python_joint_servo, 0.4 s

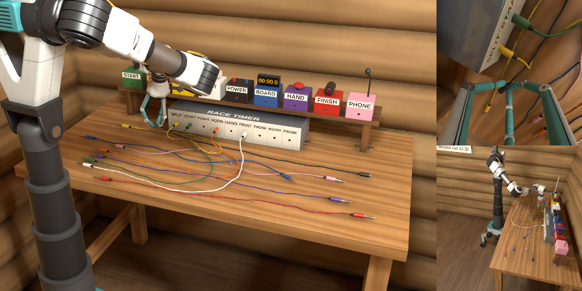R joints 54 23 -80 89 58 -72 -120, 577 14 45, 7 21 -98, -99 -7 -8, 7, tips 0 -15 199, 4 4 195, -7 4 197. Torso joints 524. Base. Camera -824 -962 856, 79 40 -47, 45 -90 -1
arm.servo_j([0.941, 0.399, -1.394, 1.555, 1.019, -1.264, -2.093])
arm.gripper.move(0.007)
arm.move_thumb(0.000, -0.015, 0.199)
arm.move_index(0.004, 0.004, 0.195)
arm.move_middle(-0.007, 0.004, 0.197)
torso.move(0.524)
base.move(0.000, 0.000, 0.000)

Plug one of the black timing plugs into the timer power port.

arm.servo_j([0.919, 0.490, -1.326, 1.723, 0.943, -1.356, -1.726])
arm.gripper.move(0.000)
arm.move_thumb(0.001, 0.003, 0.193)
arm.move_index(0.001, -0.005, 0.192)
arm.move_middle(-0.004, -0.008, 0.194)
